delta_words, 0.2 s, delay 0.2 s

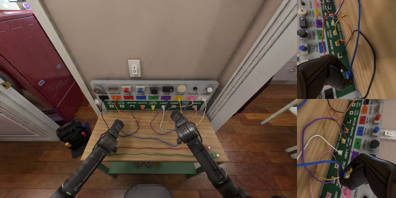R 192 513 356, 58 61 54, -68 -1 74, 6, tips 13 25 104, 14 51 104, 5 37 53, -8 34 48, -18 34 43. L -217 593 344, -56 62 56, -70 1 -71, 6, tips 13 -26 104, 13 -52 105, 6 -38 53, -9 -35 47, -18 -35 43. Base. Head 0 45. Camera 1462, 0 71 71, 100 0 0

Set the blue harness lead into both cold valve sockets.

R left 115 up 12 away 32 tipaway 1 ccw 20 close 6t500510497i501490497m500500500r500500500l500500500 L right 2 up 1 away 54 cw 20 close 6t501488496i502512496m500500500r500500500l500500500 B500500500 E501501
